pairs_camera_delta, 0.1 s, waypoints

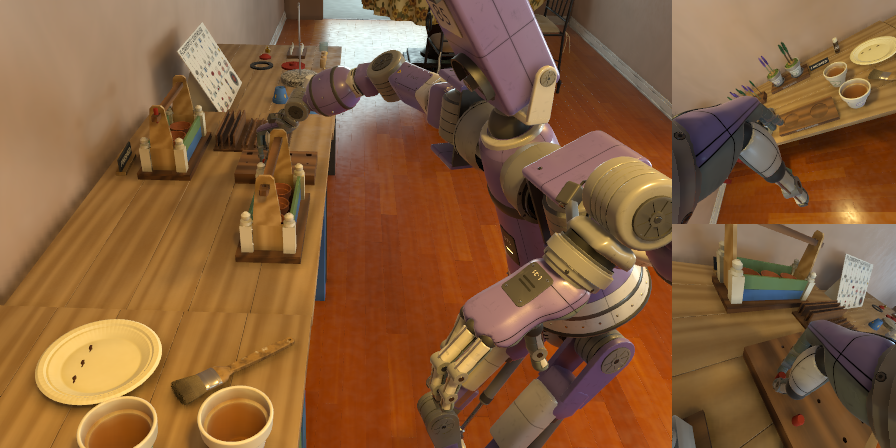R -205 -183 1802, -17 90 41, -61 -42 67, 1, tips 15 33 124, 16 55 126, 6 44 66, -10 41 57. L 159 153 651, -1 85 53, 96 -14 24, 96, tips 15 12 123, 21 -106 124, 4 -106 125, -13 -107 122. Base. Camera 1663, 1 -85 -53

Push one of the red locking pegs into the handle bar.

R: position x=+0 y=-13 z=-9 rotation rx=+0.1 ry=-0.1 rz=+0.0 grip=-1 thumb thumb_x=+1 thumb_y=+11 thumb_z=-4 index index_x=+3 index_y=-13 index_z=-6 middle middle_x=+0 middle_y=+0 middle_z=-3 ring ring_x=+0 ring_y=+1 ring_z=-2 | L: position x=+1 y=-1 z=+0 rotation rx=-0.1 ry=-0.1 rz=+0.1 | base forward=-1 left=+0 turn_left=+0.0
